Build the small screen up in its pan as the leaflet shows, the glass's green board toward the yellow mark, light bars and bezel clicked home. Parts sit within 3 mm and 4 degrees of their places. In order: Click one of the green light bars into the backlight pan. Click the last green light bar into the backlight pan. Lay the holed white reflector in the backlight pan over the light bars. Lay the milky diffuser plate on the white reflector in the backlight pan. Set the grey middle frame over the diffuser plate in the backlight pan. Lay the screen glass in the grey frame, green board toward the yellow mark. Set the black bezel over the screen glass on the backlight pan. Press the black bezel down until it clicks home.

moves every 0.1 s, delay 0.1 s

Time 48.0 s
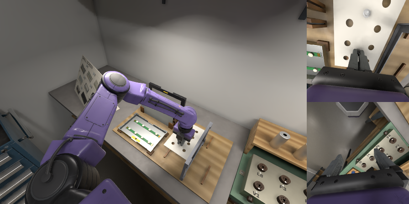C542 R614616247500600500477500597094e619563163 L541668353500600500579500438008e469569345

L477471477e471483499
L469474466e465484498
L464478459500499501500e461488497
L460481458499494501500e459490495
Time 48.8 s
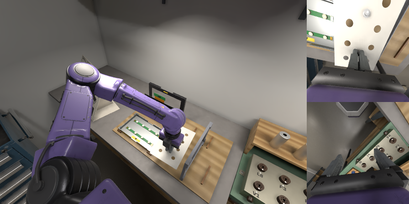C542 R614617247500600500477500597094e619563163 L521653334500600500586500448008e446561342

L463492508499461502500
L467493520499460502500
L471495530499459501500e463515485
L476497539500459501500e472515488
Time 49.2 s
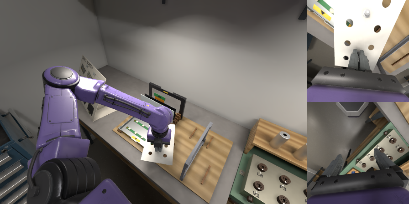C542 R614616247500600500477500597094e619563163 L508650335499600499599501489008e431562338

L479499546501459501500
L483503550501459501500
L486507550501460500500
L491513546502462500500
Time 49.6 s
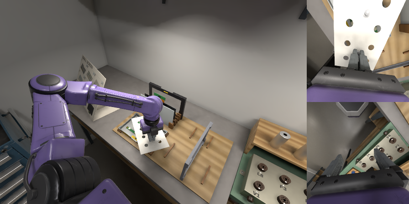C542 R614616247500600500477500597094e619563163 L501649349499600498593502536008e424566334

L493517539502465500500
L496522529502470500500
L498526519502477500500
L499528510501486500500
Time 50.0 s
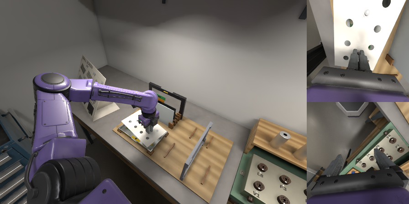C542 R614616246500600500477500597094e619563163 L498653362500600499573501568008e426565336

L500526504
L500520501e506506504
L500513500e502505502
L500508499
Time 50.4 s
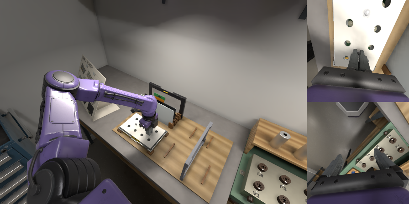C542 R614616246500600500477500597094e619563163 L498663365500600500561500579008e431565338

L500505500
hold
hold
hold
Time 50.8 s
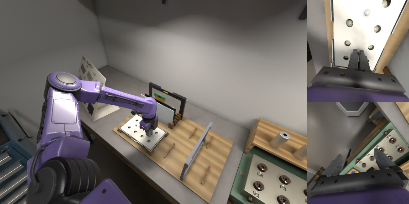C542 R614616247500600500477500597094e619563163 L498666365500600500561500579008e432567339

L500502499
L500505499
L500507499
L500507500
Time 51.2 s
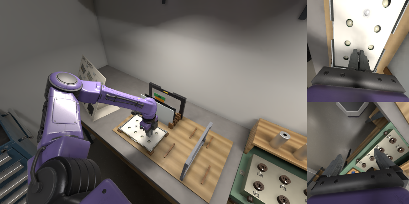C542 R614616247500600500477500597094e619563163 L498667365500600500561500579008e432567339

L500506500
L500506500
hold
L500502500500500500520
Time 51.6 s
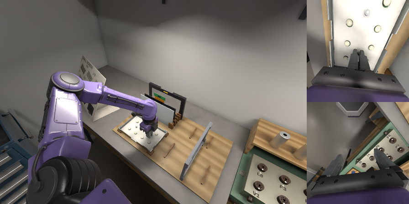C542 R614616247500600500477500597094e619563163 L498669365500600500561500579008e433567339

hold
hold
hold
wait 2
L500491500
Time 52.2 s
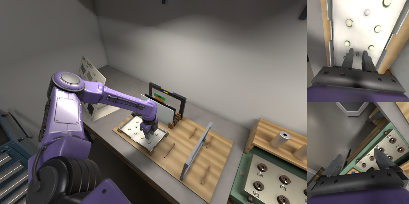C542 R614616247500600500477500597094e619563163 L498670365500600500561500579028e433567340

L500481501501500500500
L501468504503500501500
L503458509505500504500
L507450518508500508500
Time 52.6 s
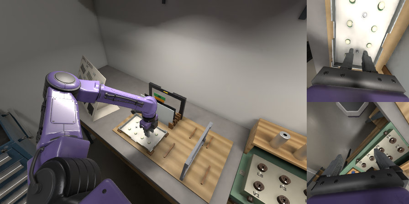C542 R614616246500600500477500597094e619563163 L498664365500600501561500579028e431566338

L511445527512500512487e521473503
L514443533514500514500e531469504
L516442536514500516500e540467504
L517442538514499517500e547465502
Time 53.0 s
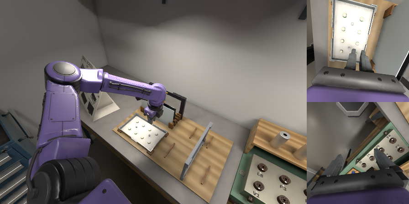C542 R614616247500600500477500597094e619563163 L501644375486598515561497579015e436558339

L518444539513499518500e552468500
L518450541513499519500
L517460541512500519500
L511482535509500516500
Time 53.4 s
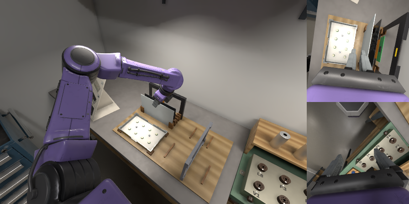C542 R614616247500600500477500597094e619563163 L507626388466590529561498579015e453547339

L504503527506500511500
L498516517503500506500
L495517510
L496512505
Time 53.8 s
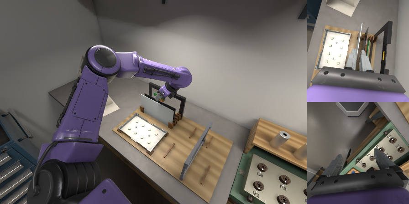C542 R614616247500600500477500597094e619563163 L509626397455582534561500579015e466547339

hold
L499503500
hold
hold
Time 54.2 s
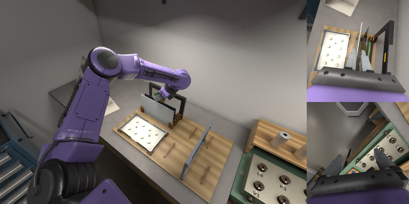C542 R614616247500600500477500597094e619563163 L508628398455582535561500579015e467548340

hold
hold
hold
L499505501
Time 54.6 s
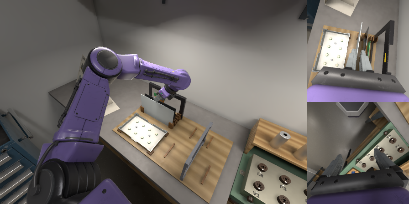C542 R614616246500600500477500597094e619563163 L508628398455582535561500579015e467548340

L498511502
L496517503
L495519503e500510504
L495517503e499510504
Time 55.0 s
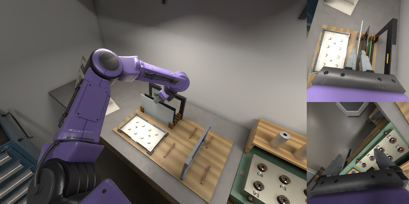C542 R614616247500600500477500597094e619563163 L507632399455582535561500579015e467549341

L496513502e500509504
L498508502
L499505501
hold
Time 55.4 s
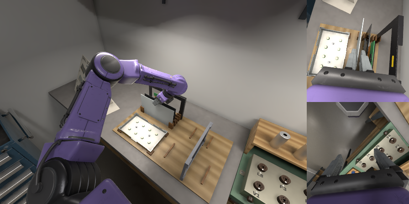C542 R614616247500600500477500597094e619563163 L506637399455582535561500579015e467552342

L500501500
hold
L500500500500500501485
hold
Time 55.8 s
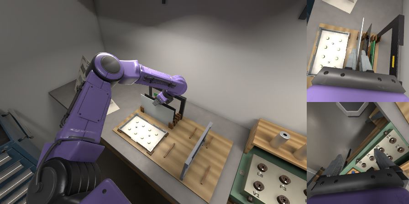C542 R614616247500600500477500597094e619563163 L506637399455582535561500579010e467553342

hold
hold
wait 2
L500491500
L500480500
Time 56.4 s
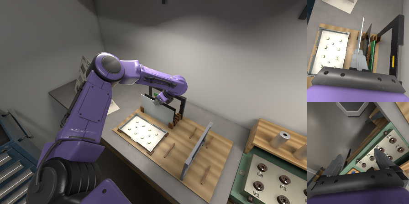C542 R614616247500600500477500597094e619563163 L506637399454582535561501579001e468553342

L500467500
L499461499500500499500
L500461498496497497500e488487495
L501466496491494493500
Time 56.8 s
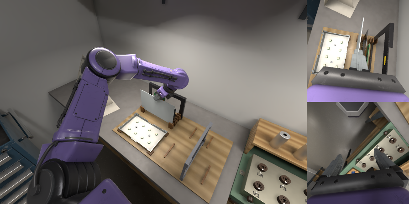C542 R614616247500600500477500597094e619563163 L506627399455582535561500579001e466548340

L501475494484489488500
L502484492479485483500
L502490489475481480500
L501493486474480478500
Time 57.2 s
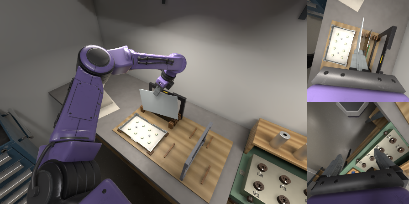C542 R614616247500600500477500597094e619563163 L507618397465593513551508586001e462547340

L500495484474479478500
L499496482474479478500
L497499480474478478500
L495501479474477478500e470520504
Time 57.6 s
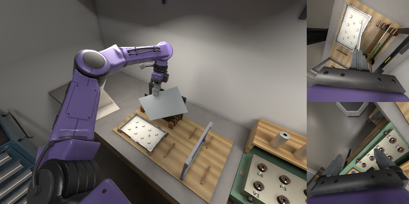C542 R614616247500600500477500597094e619563163 L506617392491597478533524591001e458550341

L492504477475477479500
L490506475475477479500
L487509473475477479500
L485512471475476479500
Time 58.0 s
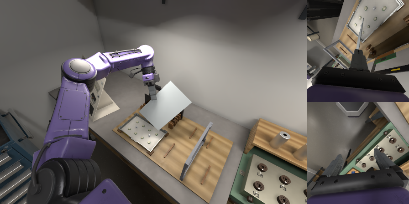C542 R614616246500600500477500597094e619563163 L505618385520587455519542589001e446557342

L483516470475475479500
L481519469476475479500
L478522470476475480500
L477523471477475481500
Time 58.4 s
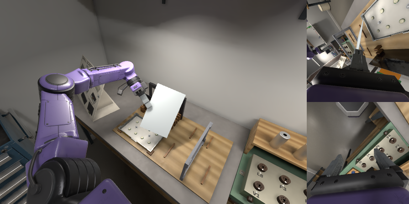C542 R614616246500600500477500597094e619563163 L498624374557560444507565576001e428567337

L477525472477475483500
L477526474478475485500
L477527477477474487500
L477528479476472489500
